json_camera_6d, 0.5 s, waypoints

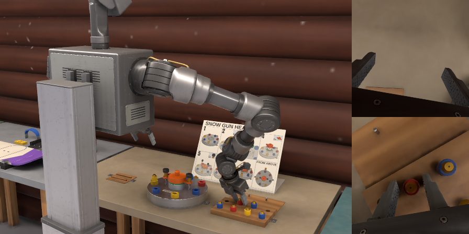R 268 347 1759, 35 79 51, 66 17 -73, 40. L -158 118 2137, 29 77 56, 79 14 -60, 110. Base. Camera 788, -1 -97 -23
{"right": {"position": [0.268, 0.347, 1.759], "rotation": [0.663, -0.593, 0.457, 0.659, 0.174, -0.732], "gripper": 0.040}, "left": {"position": [-0.158, 0.118, 2.137], "rotation": [0.543, -0.620, 0.567, 0.787, 0.141, -0.600], "gripper": 0.110}, "base": [0.000, 0.000, 0.000]}

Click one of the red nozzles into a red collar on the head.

{"right": {"position": [0.268, 0.347, 1.758], "rotation": [0.663, -0.594, 0.456, 0.659, 0.174, -0.732], "gripper": 0.012}, "left": {"position": [-0.159, 0.118, 2.137], "rotation": [0.543, -0.620, 0.567, 0.788, 0.141, -0.600], "gripper": 0.110}, "base": [0.000, 0.000, 0.000]}
